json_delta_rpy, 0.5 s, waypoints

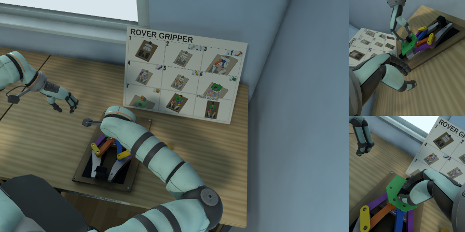R 434 51 93, -15 30 -94, 90 43 0, 13, tips 13 27 104, 18 53 105, 4 53 105. L 379 217 106, 0 0 -100, -65 76 0, 24, tips 12 -21 104, 18 -58 105, 3 -57 105. Base. Camera 132 -392 785, 52 35 -78, 60 -80 4

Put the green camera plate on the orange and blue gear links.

{"right": {"position": {"x": 0.0, "y": -2.7, "z": -6.2}, "rotation": {"roll": 0.8, "pitch": -2.5, "yaw": -0.5}, "grip": 0.00, "thumb": {"thumb_x": 0.7, "thumb_y": 12.9, "thumb_z": -3.9}, "index": {"index_x": -0.9, "index_y": -8.6, "index_z": -2.7}, "middle": {"middle_x": 0.1, "middle_y": -4.4, "middle_z": -1.7}}, "left": {"position": {"x": -0.1, "y": 0.0, "z": 0.0}, "grip": 0.30, "thumb": {"thumb_x": 0.2, "thumb_y": -0.5, "thumb_z": 0.0}, "index": {"index_x": 0.0, "index_y": -0.1, "index_z": 0.0}, "middle": {"middle_x": 0.0, "middle_y": -0.1, "middle_z": 0.0}}, "base": {"forward": 0.2, "left": 0.0, "turn_left": 0.0}}
